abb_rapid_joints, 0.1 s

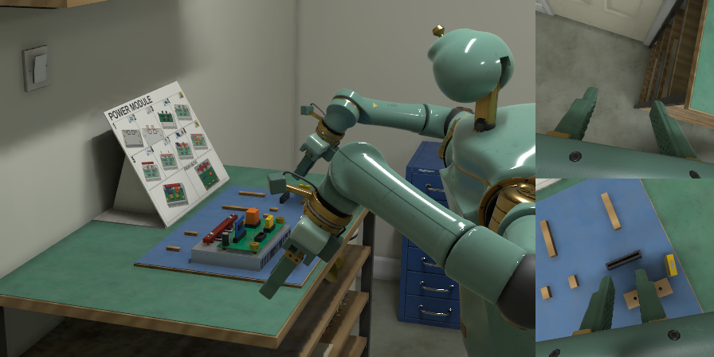R joints 133 104 -106 118 -139 89 16, 474 -554 86, 50 -24 -84, -44 -90 0, 25. L joints 121 82 -79 126 -122 96 4, 517 349 183, 54 -11 -83, -21 -98 -1, 60. Torso joints 161. Camera 491 1568 702, 3 -96 -29, -100 -3 1
T_ROB_R: MoveAbsJ [132.8,103.7,-106.0,118.3,-139.3,89.2,16.2], vmax, fine, tool0;
T_ROB_R: g_MoveTo 24.9;
T_ROB_L: MoveAbsJ [120.9,82.4,-79.1,125.7,-121.7,96.0,3.6], vmax, fine, tool0;
T_ROB_L: g_MoveTo 59.8;
Set_torso [161.5];

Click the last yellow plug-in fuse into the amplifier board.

T_ROB_R: MoveAbsJ [133.2,106.3,-105.9,112.2,-137.7,86.7,10.4], vmax, fine, tool0;
T_ROB_L: MoveAbsJ [120.8,82.4,-79.1,125.7,-121.8,95.9,3.7], vmax, fine, tool0;
